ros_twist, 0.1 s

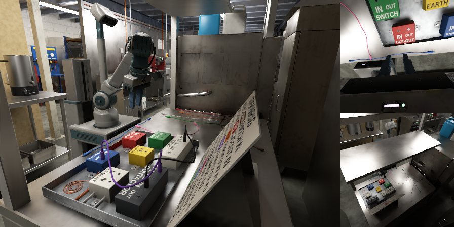R 445 -240 187, -24 10 -97, -9 -99 -8, 28. Base. Camera 865 -839 356, -39 88 -28, 91 41 1

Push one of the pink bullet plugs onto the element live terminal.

twist: {linear: {x: -0.092, y: 0.210, z: -0.034}, angular: {x: -0.05, y: 0.55, z: -0.11}}
gripper: {position: 0.028}
cmd_vel: {linear: {x: 0.000, y: 0.000}, angular: {z: 0.00}}
